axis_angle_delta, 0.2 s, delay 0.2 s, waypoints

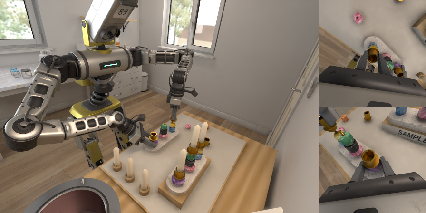R 409 -5 869, 52 60 -61, 76 -65 0, 45. L 411 149 942, 0 0 -100, 48 -88 0, 28. Base. Camera 782 -468 1372, -53 70 -47, 77 63 7

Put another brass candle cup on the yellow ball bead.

right rotation: -0.57 0.82 -0.04 0.5; gripper: 3.5
left position: 0.0 0.0 -0.8; rotation: 0.01 0.41 0.91 0.8; gripper: 0.0
base: 0.0 0.0 0.0
